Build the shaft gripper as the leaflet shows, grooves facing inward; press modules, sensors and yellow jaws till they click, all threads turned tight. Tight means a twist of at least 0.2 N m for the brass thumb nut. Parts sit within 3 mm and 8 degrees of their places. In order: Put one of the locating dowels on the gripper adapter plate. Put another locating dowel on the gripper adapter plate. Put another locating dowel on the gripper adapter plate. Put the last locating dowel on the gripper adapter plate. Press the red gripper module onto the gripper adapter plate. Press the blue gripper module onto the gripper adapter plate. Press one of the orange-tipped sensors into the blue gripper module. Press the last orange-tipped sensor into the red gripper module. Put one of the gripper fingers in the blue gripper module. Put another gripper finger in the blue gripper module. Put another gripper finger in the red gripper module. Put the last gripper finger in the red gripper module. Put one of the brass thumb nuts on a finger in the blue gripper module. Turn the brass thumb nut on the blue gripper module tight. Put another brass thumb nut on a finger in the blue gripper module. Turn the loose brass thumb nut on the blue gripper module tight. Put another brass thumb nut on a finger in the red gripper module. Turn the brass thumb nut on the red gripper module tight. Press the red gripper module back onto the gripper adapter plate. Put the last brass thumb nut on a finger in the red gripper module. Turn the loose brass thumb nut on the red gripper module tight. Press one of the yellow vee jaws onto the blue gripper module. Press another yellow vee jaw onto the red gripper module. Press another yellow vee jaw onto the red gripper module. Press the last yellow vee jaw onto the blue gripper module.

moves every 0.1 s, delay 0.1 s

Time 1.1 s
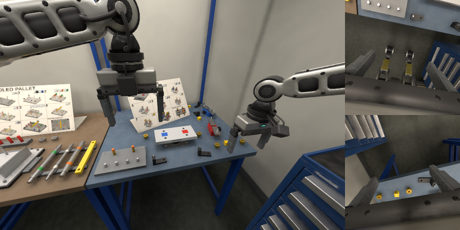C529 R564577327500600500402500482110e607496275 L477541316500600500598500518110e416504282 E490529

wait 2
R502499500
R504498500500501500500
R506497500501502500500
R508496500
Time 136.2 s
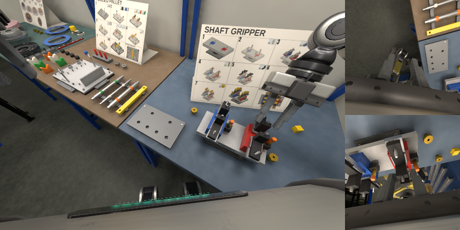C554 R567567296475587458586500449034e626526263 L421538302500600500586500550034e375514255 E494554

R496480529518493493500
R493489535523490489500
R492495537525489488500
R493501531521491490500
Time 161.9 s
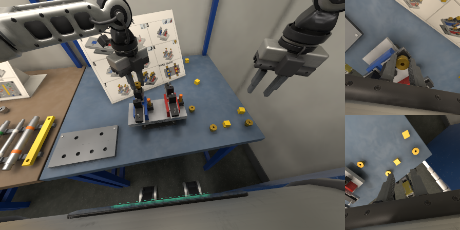C554 R563561316499600500595501468034e621524275 L468574337500600501573500568026e409522295 E494554

L500500501500559500500
L500500501500559500500e500498500
L499500501500556501500
L499500501500541501500
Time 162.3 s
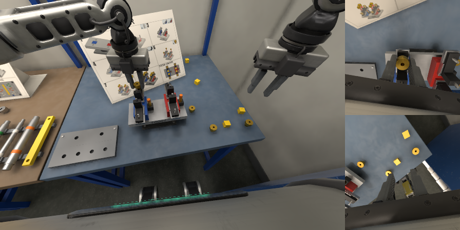C554 R563561316499600500595501468034e621524275 L468574337500600500599500487025e409522295 E494554

L500500501500524501510
L500500501500511501500
L500500500
hold
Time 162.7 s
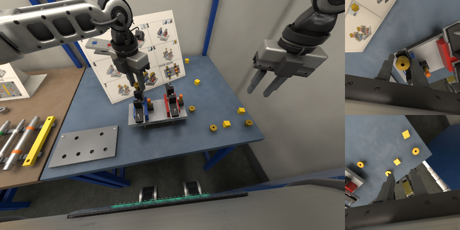C554 R563562316499600500595501468034e621524275 L468575337499600501585501447035e409522295 E494554

hold
hold
L500500500500476499500
L500500500500452499500
L500500500500442500500
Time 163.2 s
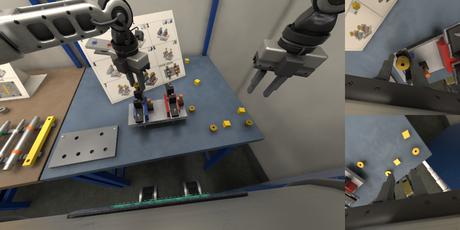C554 R563562316499600500595501468034e621524275 L468575337500600501591501459035e409522295 E494554

L500500500500441500500
L500500500501441500500
L500500500501441500500
L500500500500441499500e499496499
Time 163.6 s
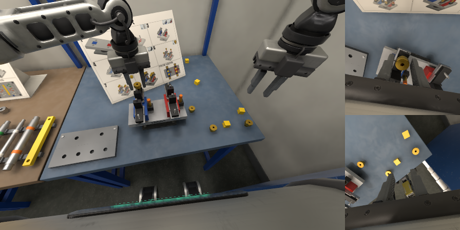C554 R563562316499600500595501468034e621524275 L468575337499600501590500543035e409522295 E494554

L500500500500441499500
L500500500500441500500
L500500500500442500500
L500500500500442500500
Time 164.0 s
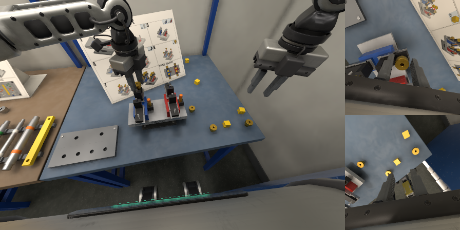C554 R563561316499600500595501468034e621524275 L468574337499600500525500597035e409521295 E494554

L500500500501441500500
L500500500501441500500
L500500500501441499500e499495499
L500500500500441499500
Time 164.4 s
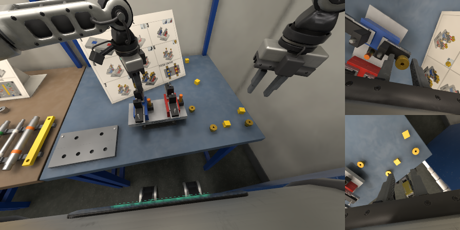C554 R563561316499600500595501468034e621524275 L468574337499600501442499582035e409520295 E494554

L500500500500441500500
L500500500500441500500
L500500500500441500500
L500500500500441500500
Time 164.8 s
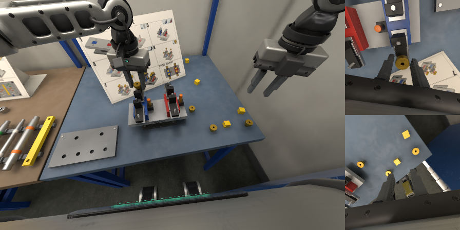C554 R563561316499600500595501468034e621524275 L468574337499600500400499508035e409519295 E494554

L500500500501442500500
L500500500501442500500
L500500500500441499500e501495500
L500500500500441499500
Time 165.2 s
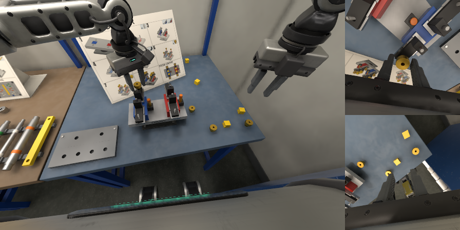C554 R563561316499600500595501468034e621524275 L468574337499600501438500421035e409517295 E494554

L500500500500444500500
L500500500500459500500
L500500500500476500464
L500500500500489500500
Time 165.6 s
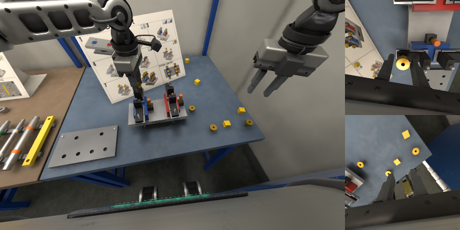C554 R563561316499600500595501468034e621524275 L468574337499600501499501400035e409516295 E494554

hold
hold
hold
hold
L500500501500524500500
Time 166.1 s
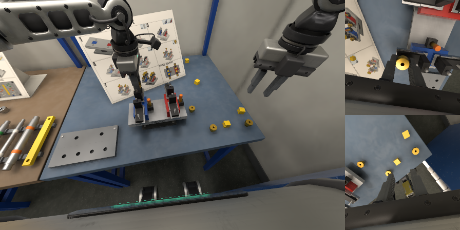C554 R563561316499600500595501468034e621524275 L468574337499600500509500400026e409516295 E494554

L500500501500549500500
L500500501500559500500
L500500501500560500500
L500500500500560500500
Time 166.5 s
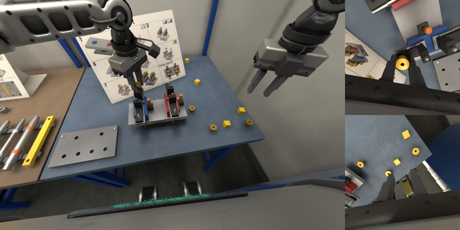C554 R563561316499600500595501468034e621524275 L468574337500600501446500416026e409517295 E494554

L500500500500560501500
L500500500500559501500e500500500
L500500500500559501500
L500500500499559501500
